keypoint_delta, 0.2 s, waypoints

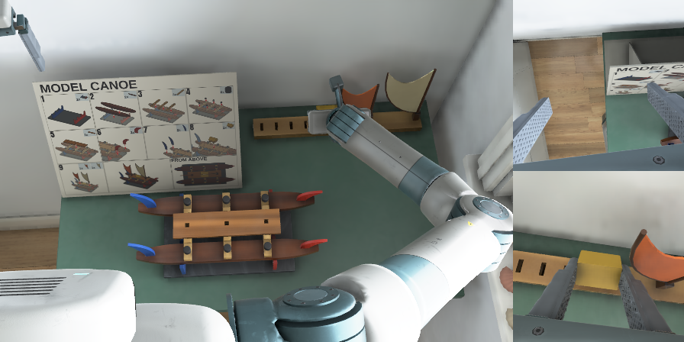R 173 1289 731, -4 82 57, 100 0 6, 53. L -479 1003 671, 0 100 0, 99 0 15, 128. Base. Camera 1362, 0 91 41, 100 0 0

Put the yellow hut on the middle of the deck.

R472484493509499501489499500 L500500500 B500500500
